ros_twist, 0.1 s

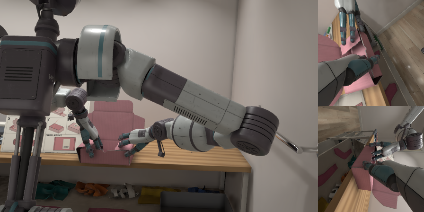R 505 -286 884, 83 -3 -55, 10 99 10, 28, tips 87 109 107, 43 153 139, 7 162 149. L 493 2 857, 19 49 -85, -27 86 43, 32, tips 89 -108 107, 46 -153 140, 10 -167 145. Base. Camera -930 -379 1329, 98 1 -17, 2 -100 3

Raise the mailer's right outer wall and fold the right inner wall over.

right_twist: {linear: {x: 0.008, y: 0.010, z: -0.012}, angular: {x: -0.48, y: 0.50, z: -0.01}}
right_gripper: {position: 0.029}
right_thumb: {thumb_x: 0.014, thumb_y: -0.011, thumb_z: 0.007}
right_index: {index_x: 0.001, index_y: -0.012, index_z: 0.013}
right_middle: {middle_x: 0.000, middle_y: 0.000, middle_z: 0.000}
left_twist: {linear: {x: 0.000, y: 0.000, z: 0.000}, angular: {x: 0.00, y: 0.00, z: 0.00}}
left_gripper: {position: 0.014}
left_thumb: {thumb_x: 0.000, thumb_y: 0.000, thumb_z: 0.000}
left_index: {index_x: -0.023, index_y: 0.007, index_z: 0.007}
left_middle: {middle_x: -0.008, middle_y: 0.017, middle_z: 0.004}
cmd_vel: {linear: {x: 0.000, y: 0.000}, angular: {z: 0.00}}
